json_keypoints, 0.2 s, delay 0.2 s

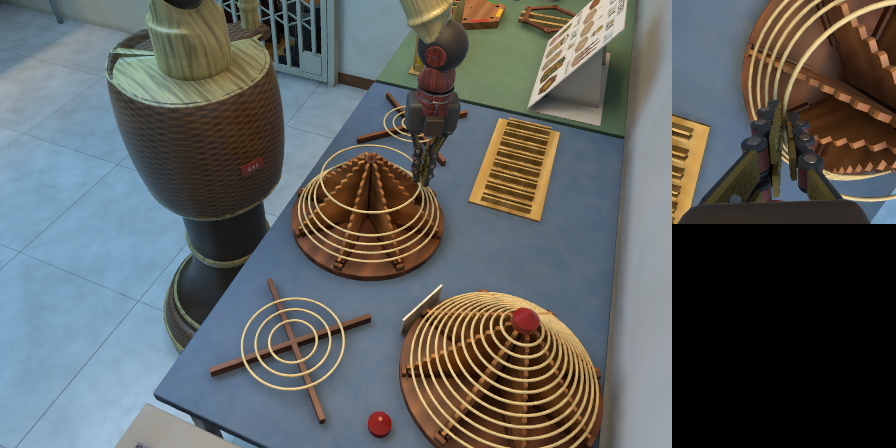R 526 201 135, -1 0 -100, -69 -72 1, 3. Base. Camera 987 -455 825, -50 46 -73, 67 74 0
{"arm": {"points": [526.8, 200.9, 255.2, 534.1, 209.0, 135.2, 518.0, 192.1, 135.3]}, "base": [0.0, 0.0, 0.000]}

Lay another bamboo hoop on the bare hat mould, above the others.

{"arm": {"points": [527.1, 198.0, 250.2, 533.7, 204.7, 130.2, 519.9, 190.2, 130.3]}}
